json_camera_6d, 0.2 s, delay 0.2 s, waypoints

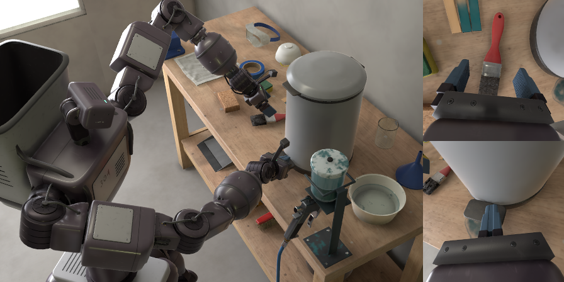R 255 72 1694, 60 -16 78, 76 41 -50, 0. L 220 -140 1901, 65 48 59, 15 68 -72, 86. Camera 1313, -8 -72 -69
{"right": {"position": [0.255, 0.072, 1.694], "rotation": [0.238, -0.898, -0.371, 0.762, 0.410, -0.502], "gripper": 0.000}, "left": {"position": [0.220, -0.140, 1.901], "rotation": [0.747, -0.554, -0.368, 0.148, 0.678, -0.720], "gripper": 0.086}}

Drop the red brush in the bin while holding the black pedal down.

{"right": {"position": [0.256, 0.071, 1.695], "rotation": [0.238, -0.898, -0.371, 0.762, 0.409, -0.502], "gripper": 0.000}, "left": {"position": [0.238, -0.109, 1.931], "rotation": [0.745, -0.558, -0.366, 0.151, 0.675, -0.722], "gripper": 0.086}}
